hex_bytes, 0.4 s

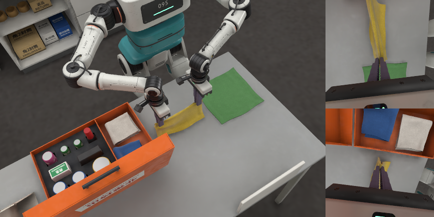R -102 1144 686, 0 100 -1, -51 1 86, 5. L 69 1144 788, 0 100 -1, -51 0 86, 5. Base. Camera 1253, -7 83 55, 100 8 0

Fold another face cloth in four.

7FD7D66A7800800800F657FF7CC699800800800F65800800800
